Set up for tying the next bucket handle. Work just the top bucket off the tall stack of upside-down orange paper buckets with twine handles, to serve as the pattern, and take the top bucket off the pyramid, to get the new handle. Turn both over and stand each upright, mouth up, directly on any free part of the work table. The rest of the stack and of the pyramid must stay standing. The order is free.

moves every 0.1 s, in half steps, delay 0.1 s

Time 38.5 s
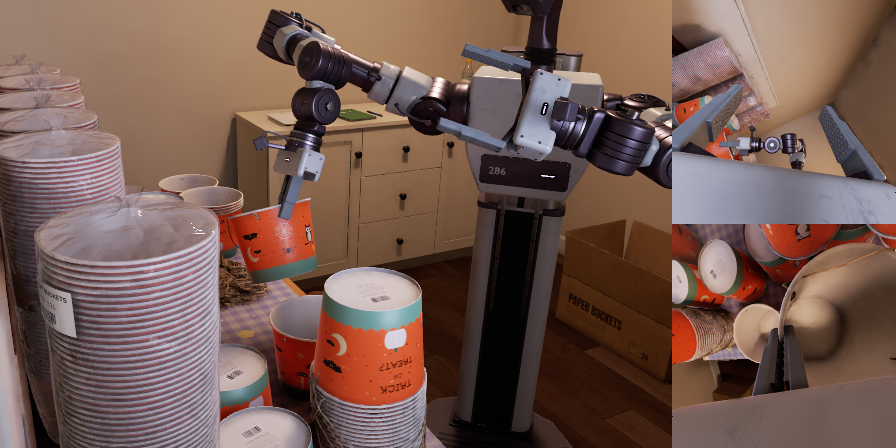C521 R474615537471590467449515585004e472533614 L539536477405473516531421552104e663574492

R479592524527502528500
R484600521523500525500
R491600516518500519500
R494590511515500514500
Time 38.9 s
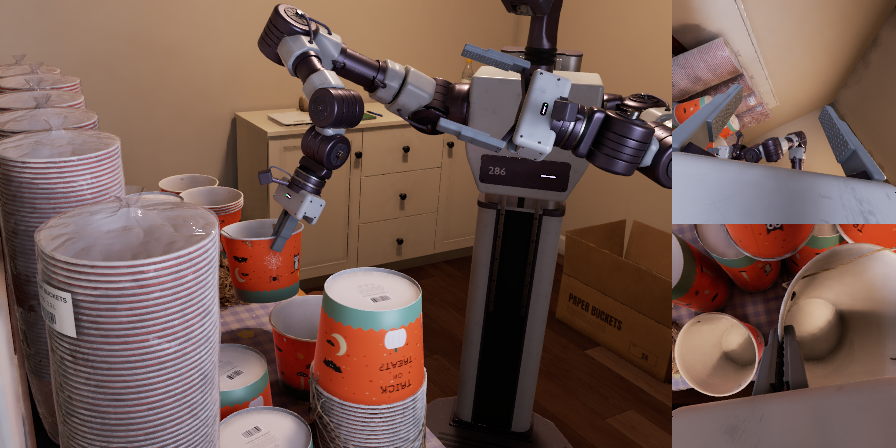C521 R469633542455588484450490586004e476532591 L539536477405473516531420552104e663574492

R498574506510502510500
R501550506505500506500
R504532505502500504500 L505498504
R503516502
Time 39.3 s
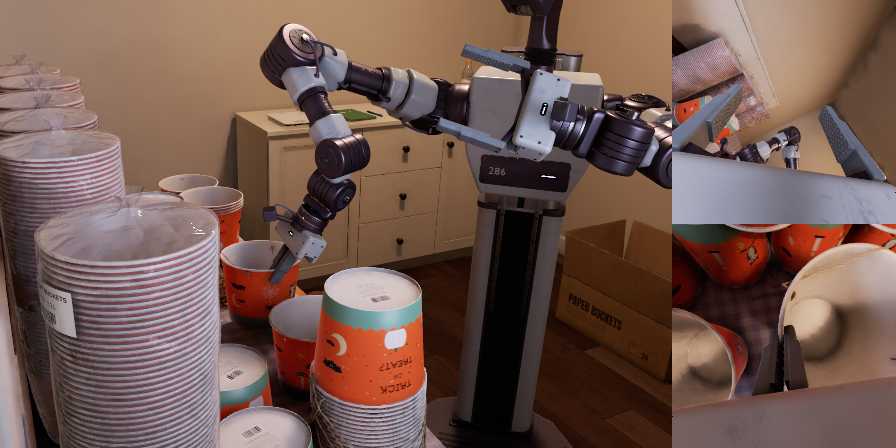C521 R468649543448585491451479585004e479541574 L539536477405473516531420552104e663574492

hold
R502498501
hold
hold
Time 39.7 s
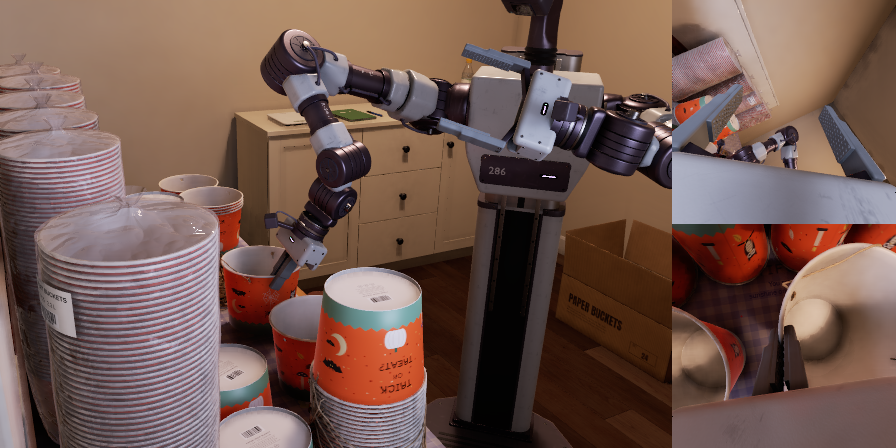C521 R468651543448585491452479585004e479542573 L539536477405473516531421552104e663574492

hold
hold
R500496500
hold
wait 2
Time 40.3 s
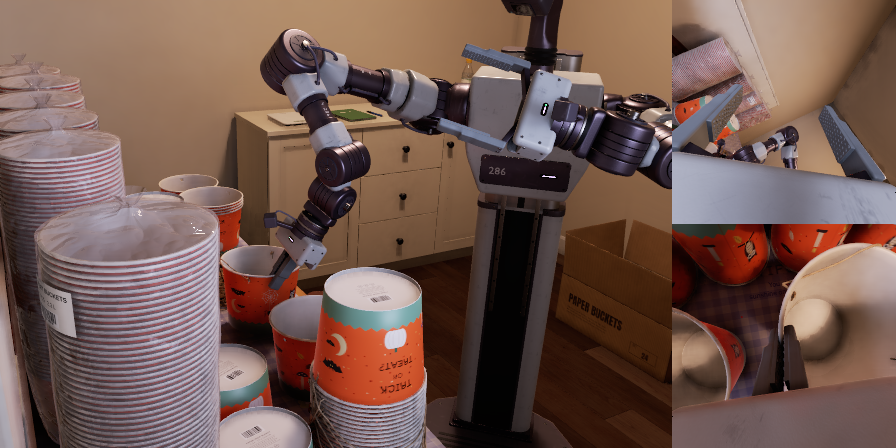C521 R468651543448585491452479585004e479541573 L539536477405473516531421552104e663574492

R502504501503500500500
R500510503504500498500
R499518502505500496500
R499520502504500495500
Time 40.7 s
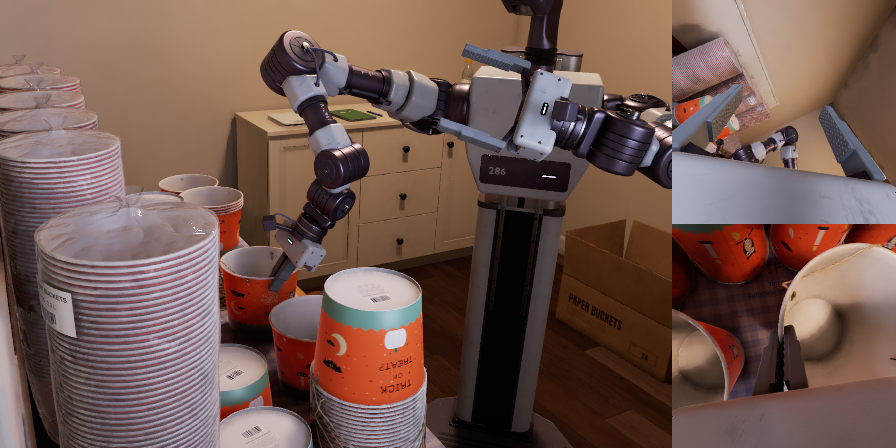C521 R467653543449585493451478584004e479543573 L539536477405473516531421552104e663574492

R502518501502500497500
R502512501501500498500
R502510501e498514496
R502508501e498514496
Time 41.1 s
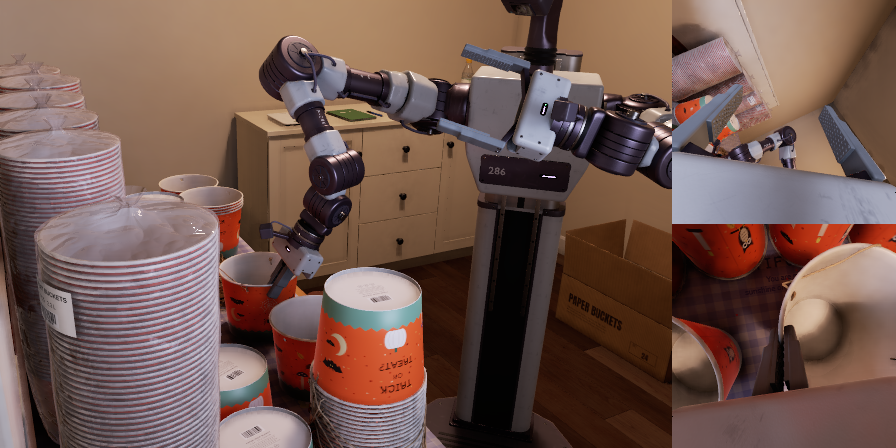C521 R467656543450587494451477584004e478545572 L539536477405473516531421552104e663575492

Re499510494
hold
hold
hold
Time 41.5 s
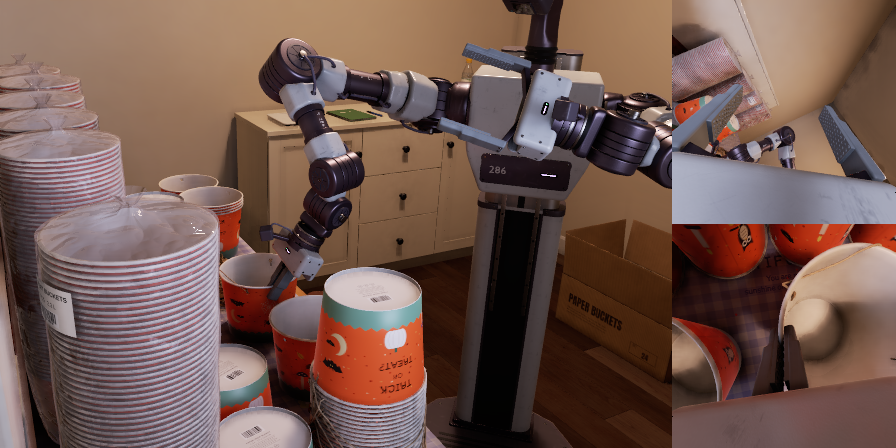C521 R467657543450586494451477584004e478546572 L539536477405473516531421552104e663574492

hold
R502498501500500500500
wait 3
R502498501500500500528
hold
hold
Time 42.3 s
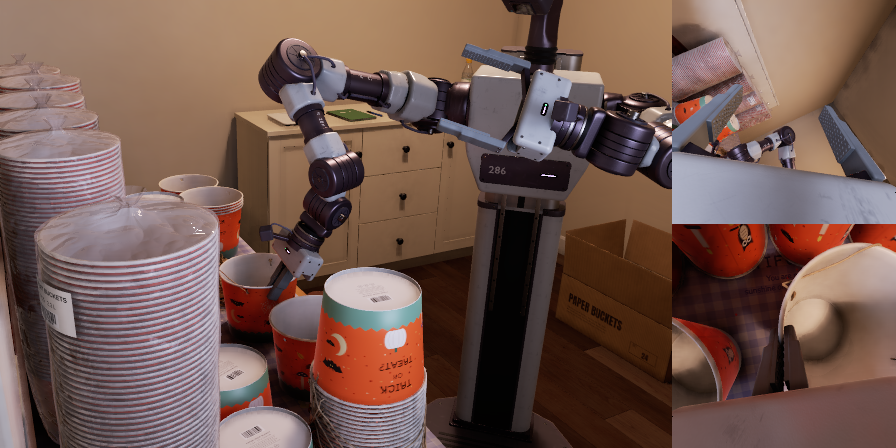C521 R467657543450587495451477584007e478546572 L539536477405473516531421552104e663574492

hold
hold
hold
R503494502
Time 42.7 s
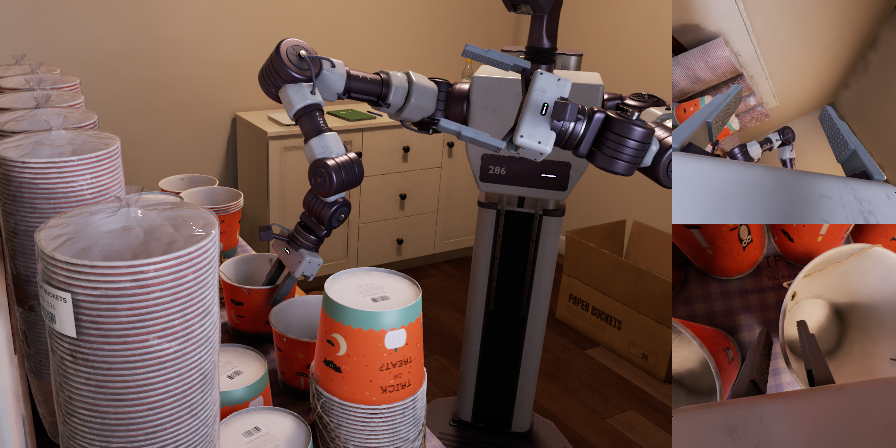C521 R467657543450587495451477584034e478546572 L539536477405473516531421552104e663574492

R505488504
R508476503
R510460503
R513442503499500502540
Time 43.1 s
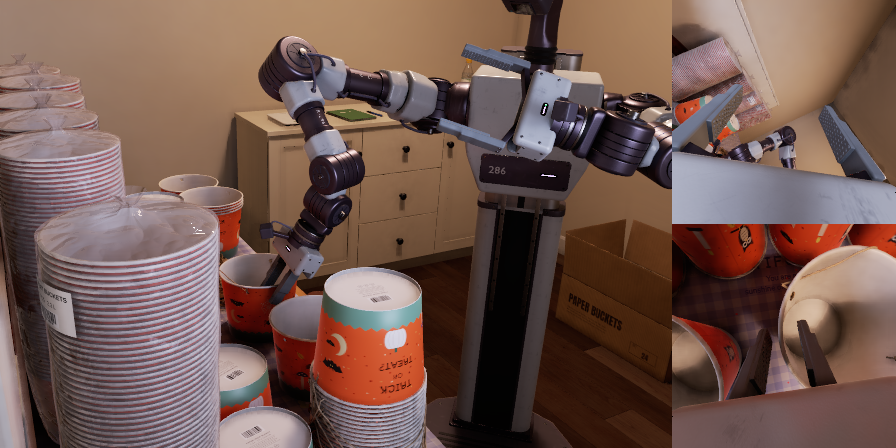C521 R468655543450587495451477584034e478544573 L539536477405473516531421552104e663574492

R516422502500500500540
R518408503500500500540
R519400505500500500540
R519404505500500500540
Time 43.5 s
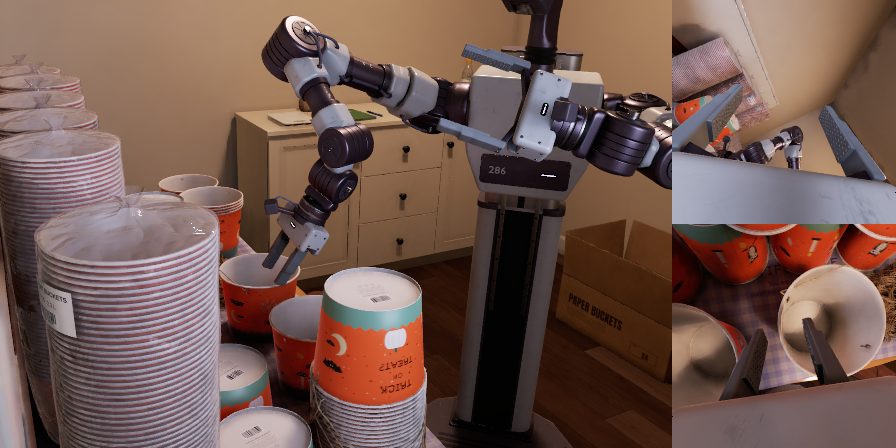C521 R470641543450587494451477584051e480534577 L539536477405473516532421552104e663574492

R516416502500500500540
R513434503502502501535
R509454502
R507472500
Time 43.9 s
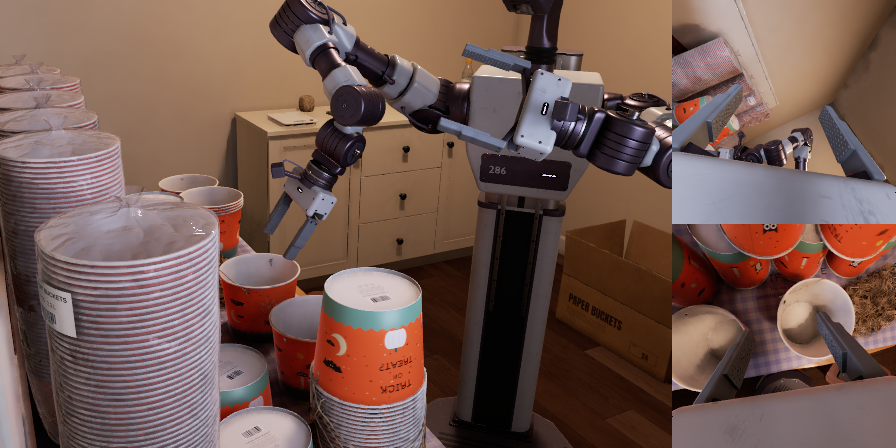C521 R473625544450586494451478584087e483523584 L539536477405473516532421552104e663574492

R503486502500500500500
hold
hold
hold
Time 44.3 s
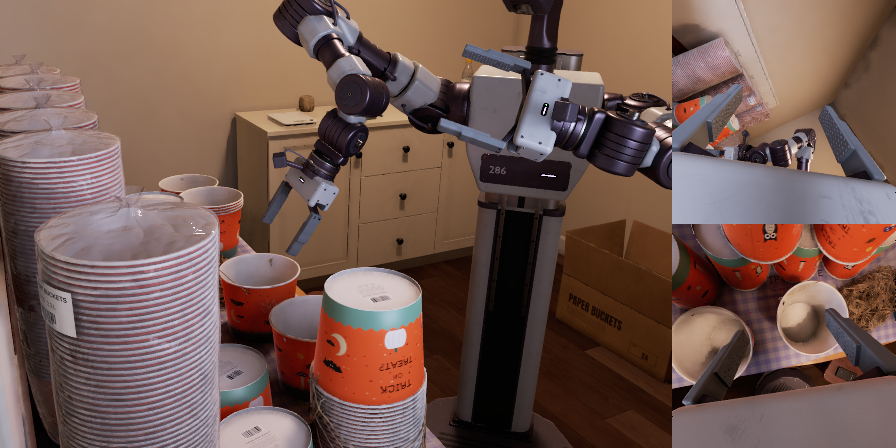C521 R473621544450586494451477584104e484520585 L539536477405473516531421552104e663574492

hold
hold
hold
hold
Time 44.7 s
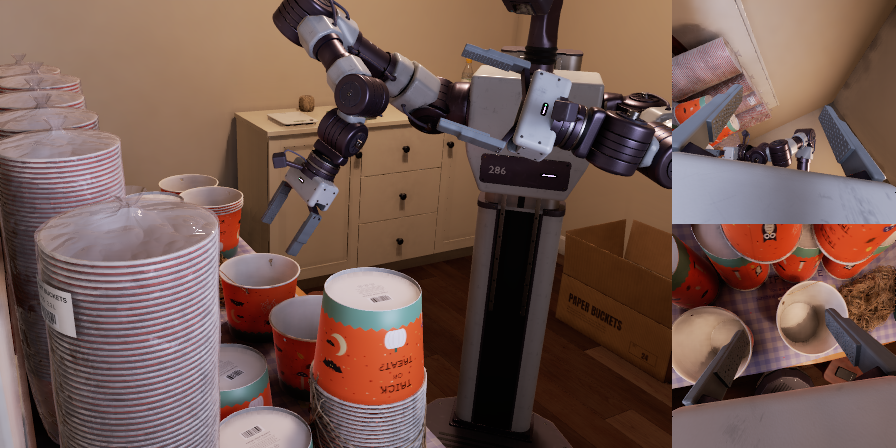C521 R473621544450586494451477584104e484520585 L539536477405473516531421552104e663574492

hold
hold
hold
hold
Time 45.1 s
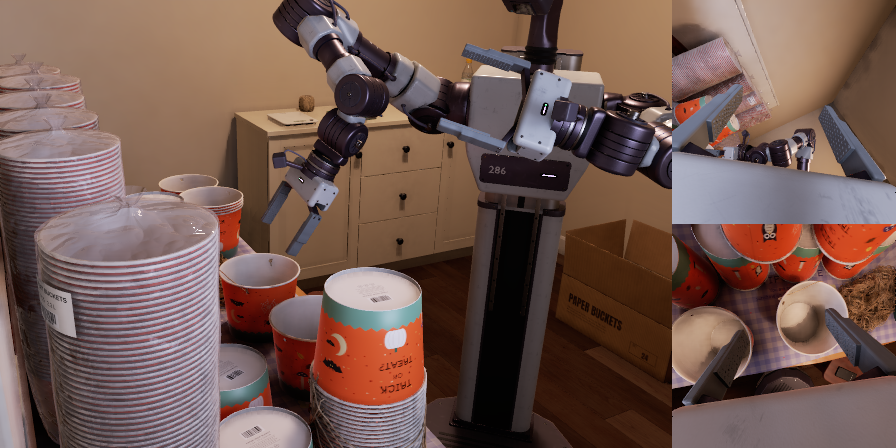C521 R473621544450586494451477584104e484520585 L539536477405473516531421552104e663574492

done
